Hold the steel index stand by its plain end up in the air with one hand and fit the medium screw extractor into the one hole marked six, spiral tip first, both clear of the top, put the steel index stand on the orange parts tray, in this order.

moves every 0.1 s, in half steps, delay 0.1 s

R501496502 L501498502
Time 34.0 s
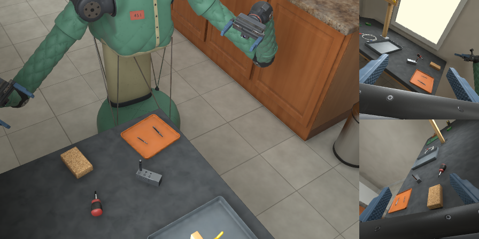C545 R386711458587513452451541423110e324796569 L560687536449507414415483549110e620782653

R507496504499500502500 L497498497501500498500
R519498508501500504500 L488500484502502492500
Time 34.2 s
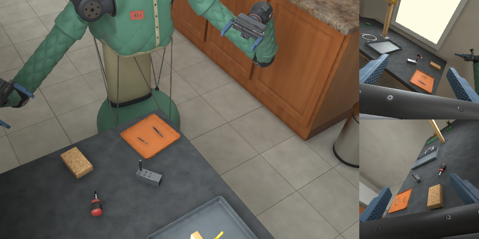C545 R387711458587513452451541423110e324796569 L560687535449508414415483549110e620782652

R536500513502502507500 L475504465505506485500
R553504518505502512500 L464510446507508475500
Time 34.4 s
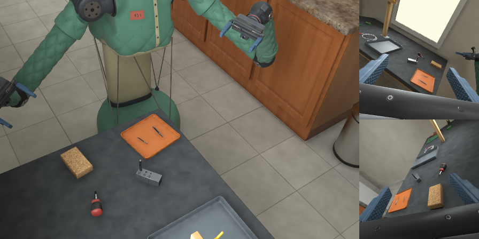C545 R390711459586516452450540423110e323795569 L558687532448511415415486551110e621779648

R572508523506502516500 L453518426508512467500
R589510530508504521500 L443526412510516459500
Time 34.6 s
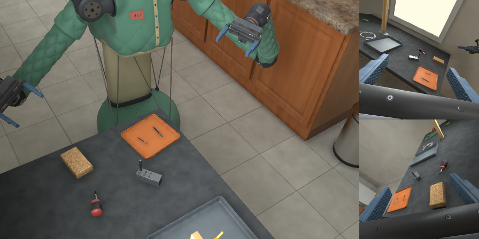C545 R397713461585521451447539425110e320792569 L553689524446520418416494554110e621774641

R601514534508504523500 L437532404512518458500
R606516536509504526500 L435536402513520456500
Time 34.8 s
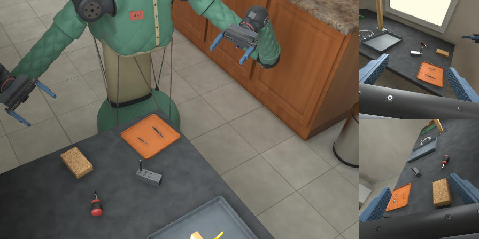C545 R407714464582530451443536427110e317787567 L547693514445531423419504559110e621767630

R604520535509502526500e471434456 L437540402513522456500e470438389
R602520534509502526500e476426447 L440540405512524458500
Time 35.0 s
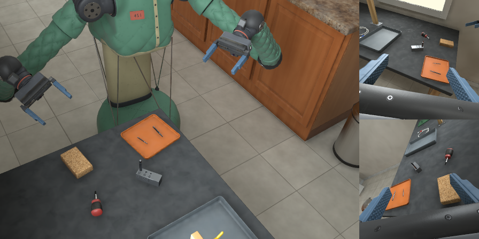C545 R418717467578539451439533429110e313781563 L540697503445543429426513565110e619760619

R604522535509502526500 L438540407512528460500
R604522535509502526460 L440540407511528462460
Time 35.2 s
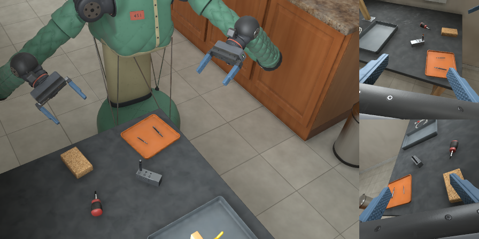C545 R429720471574547452435530430110e311772557 L534702493445554436435520573110e615754609

R592520534508502523460 L445538417510526465460
R577516529506502521460 L454534430510524472460
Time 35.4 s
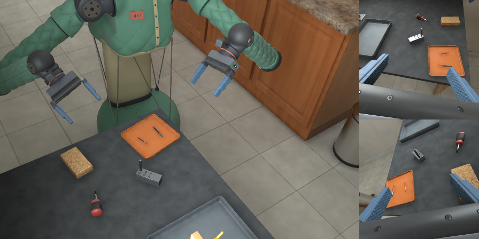C545 R439722474569555452432526432106e310762550 L528706484447564444445525580095e610747599

R565514526506502516460e505422441 L463528443509522478471
R562514524506502516471e524450438 L466526446506520479500
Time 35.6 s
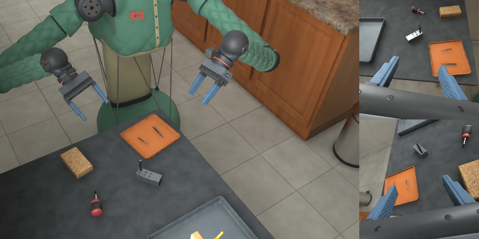C545 R445724476565560453430523433070e310754544 L524710477448570451454526585066e606743593

R562516524508500517500e568514432 L464528446506520479500
R564518523508500517500e605564429 L463530443509522478500
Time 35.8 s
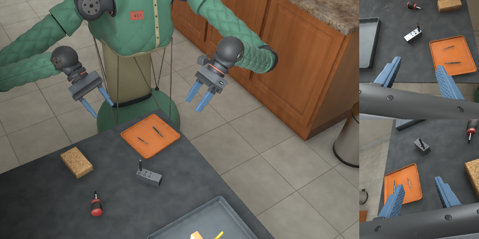C545 R451726478561565454428520434055e315753538 L521713472450575456462527589066e602739587

R572522523508500517500e613560427 L460532438511526478500
R579526528508502521500e610534424 L456540431511530476500
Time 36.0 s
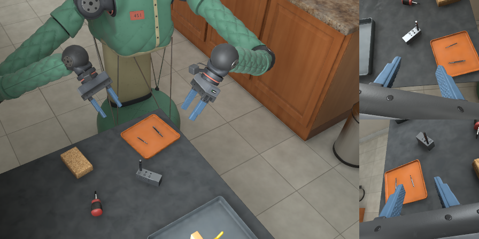C545 R458729480557570456427518435055e326760531 L516717465452580464473526593066e596734580

R590530533510502524500e621524421 L450546423514534473500
R594534534511502526500e630522426 L447550420514538473500
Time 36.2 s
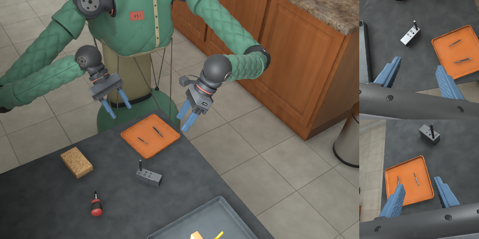C545 R467733483550576458425514436055e338761523 L511722456456586474487523596066e587729572

R594542534511500526500e628512434 L445556417516540473500
R587544532511500526500e607496442 L450560423517540478500
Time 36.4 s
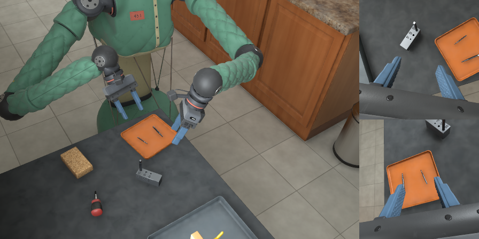C545 R477737487542582461423509436055e352763516 L506728447461591486503517599066e575722564

R575546528510502524500e575472449 L453558432516538480500
R561546526508502521500e550456458 L463558443516536482500
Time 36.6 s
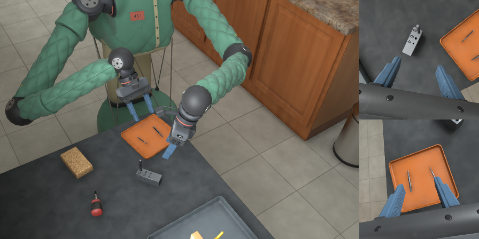C545 R485742489535586463422504437055e360760510 L501735440466594497517510598066e561716557

R546546520508500517500e528454469 L469556455513532485500
R529540515507500511500e511470483 L481550472509522490500
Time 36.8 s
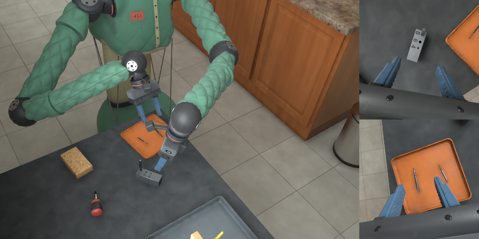C545 R490748491528589465422501437055e364755506 L498741434471596506530503595066e546710552

R516532509e503494497 L489540486504512495500
R507518504 L499524498
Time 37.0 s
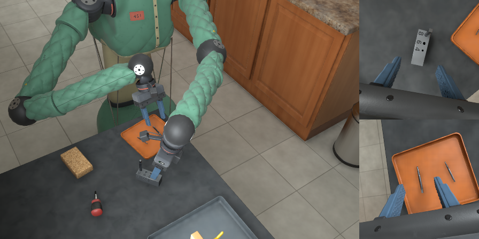C545 R492751492526591467422500438055e365753505 L497745432474596510535500594066e538709550

R503506503
hold
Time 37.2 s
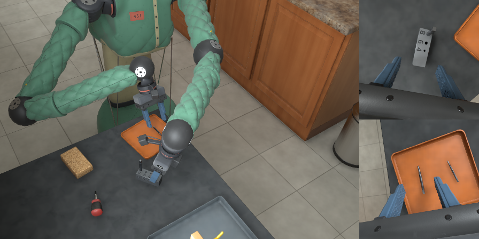C545 R492753492527591467422500438055e364754506 L497747432474596510535500594066e538710550

hold
hold
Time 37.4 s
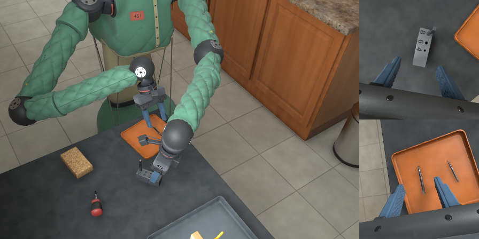C545 R492753492527591467422500438055e364754506 L497747432474596510535500594066e538710550

hold
hold
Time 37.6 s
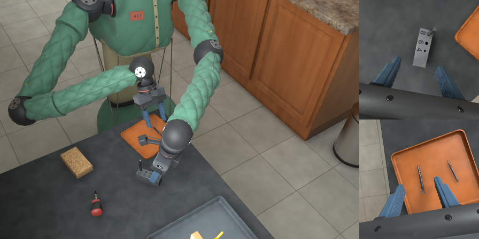C545 R492753492527591467422501438055e364754506 L496747432474596509535500594066e538710550

R503494505 L500496506
hold
hold
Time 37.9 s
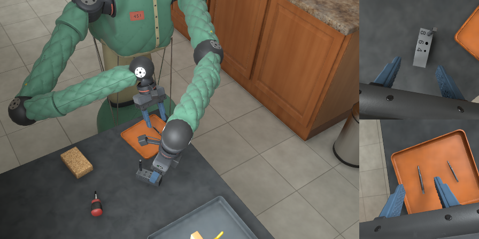C545 R492752492527591467422501438055e364754506 L496747432474596509535500594066e538710550

R501496502499500502500
hold
